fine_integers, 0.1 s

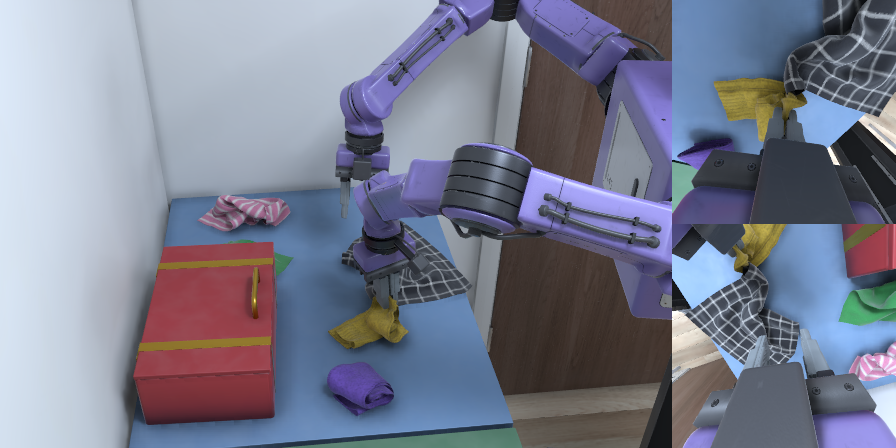R 531 -175 137, 4 18 -98, 100 4 5, 46. L 470 -25 57, -6 -4 -100, -85 -52 8, 7. Base. Camera 435 950 890, 10 -82 -57, -99 -11 -2
53116,-17490,13680,-21007,-21949,-2334,4552,47031,-2467,5733,26818,-15034,-558,744,0,0,0

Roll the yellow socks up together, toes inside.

53107,-17505,13687,-21009,-21953,-2340,4552,47408,-1830,6490,26021,-13550,-1522,583,3,0,-3
